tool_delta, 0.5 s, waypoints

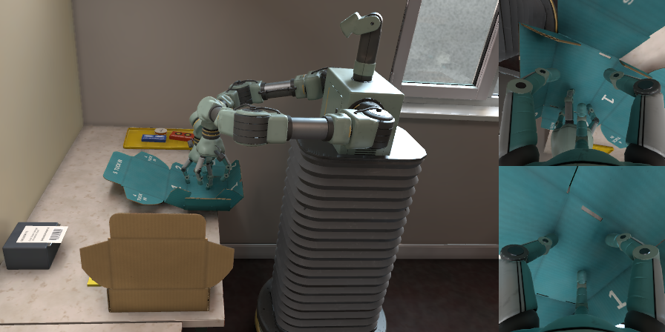R -114 830 1469, 1 100 0, 100 -1 8, 80, tips 0 -48 147, 41 24 146, -42 24 146. L -77 739 1343, 0 100 1, -57 1 -83, 75, tips 0 46 147, 39 -23 147, -40 -23 147. Base. Camera 1627, 4 46 89, 100 -8 0

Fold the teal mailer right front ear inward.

R509506484501500499478t500512500i489494500m510495500 L490492583500500502501t500500500i500500500m500500500 B500500500
